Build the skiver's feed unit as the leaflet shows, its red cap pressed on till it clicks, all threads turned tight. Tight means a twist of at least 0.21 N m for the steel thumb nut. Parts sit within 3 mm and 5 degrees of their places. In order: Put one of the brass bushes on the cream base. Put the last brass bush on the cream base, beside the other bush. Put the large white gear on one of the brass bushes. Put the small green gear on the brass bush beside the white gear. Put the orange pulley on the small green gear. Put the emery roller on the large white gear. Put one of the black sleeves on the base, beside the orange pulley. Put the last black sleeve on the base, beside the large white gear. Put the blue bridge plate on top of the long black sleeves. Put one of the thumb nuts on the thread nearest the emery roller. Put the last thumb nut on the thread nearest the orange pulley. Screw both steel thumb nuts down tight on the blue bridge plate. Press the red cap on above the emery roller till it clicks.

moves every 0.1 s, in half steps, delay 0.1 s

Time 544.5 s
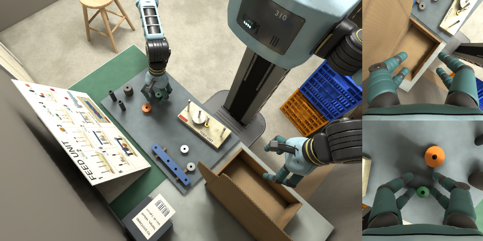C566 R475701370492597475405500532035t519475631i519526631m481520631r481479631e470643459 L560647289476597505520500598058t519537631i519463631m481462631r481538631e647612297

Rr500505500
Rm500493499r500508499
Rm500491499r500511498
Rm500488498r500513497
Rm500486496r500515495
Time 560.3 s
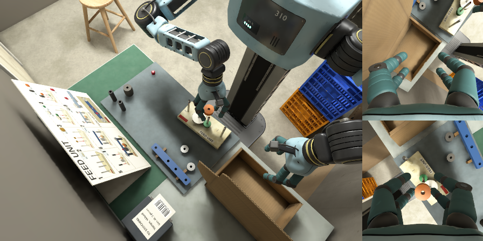C566 R524674340506594466402500481043t519470631i519530631m481524632r481477632e474644415 L560647289476597505520500598058t519537631i519463631m481462631r481538631e647612297

hold
R501498490
R503498479
R503500473
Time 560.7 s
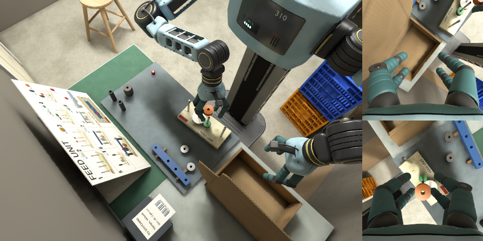C566 R524674339506594466402500481043t519470631i519530631m481524632r481477632e474644415 L560647289476597505520500598058t519537631i519463631m481462631r481538631e647612297

R502504477
R501506487
R500508494
R500510500
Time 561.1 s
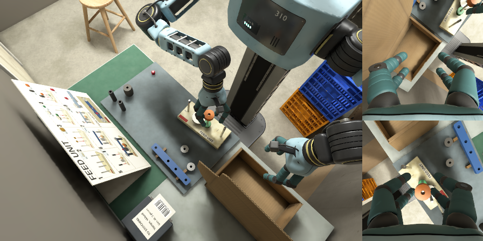C566 R524675335506594466402500481043t519470631i519530631m481524632r481477632e475644411 L560647289476597505520500598058t519537631i519463631m481462631r481538631e647612297

R501512501
R500514503
R500514503
Rm500495498r500503499
